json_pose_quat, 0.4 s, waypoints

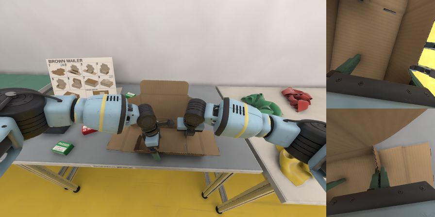R 543 -118 41, 25 -1 -97, -5 -100 0, 3. L 480 21 18, -4 -21 -98, -100 2 3, 108. Base. Head 0 42. Camera 195 0 519, 75 0 -67, 0 -100 0
{"right": {"position": [0.543, -0.118, 0.041], "rotation": [0.002, 0.991, -0.023, 0.128], "gripper": 0.003}, "left": {"position": [0.480, 0.021, 0.018], "rotation": [0.086, 0.698, -0.709, 0.061], "gripper": 0.108}, "base": [0.000, 0.000, 0.000], "head": [-0.002, 0.731]}

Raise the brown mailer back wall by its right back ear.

{"right": {"position": [0.540, -0.118, 0.029], "rotation": [0.002, 0.986, -0.024, 0.167], "gripper": 0.000}, "left": {"position": [0.480, 0.023, 0.011], "rotation": [0.092, 0.699, -0.708, 0.052], "gripper": 0.110}}
